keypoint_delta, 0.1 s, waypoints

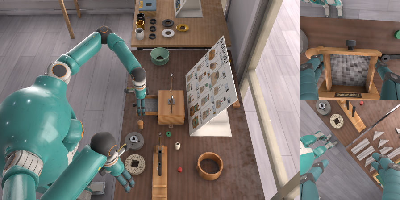R -149 873 352, 1 100 1, 79 0 -61, 107, tips 0 -63 145, 12 62 147, -12 62 146. L -84 1147 875, 1 100 0, 4 0 100, 113, tips 0 65 147, 12 -65 147, -12 -65 147. Base. Camera 1221, -3 79 62, 100 3 0

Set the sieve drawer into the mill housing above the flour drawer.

R500501501496500502503500497t500500500i500500500m500500500 L523500499499500485500500517t500477503i500520503m500520503 B500500500
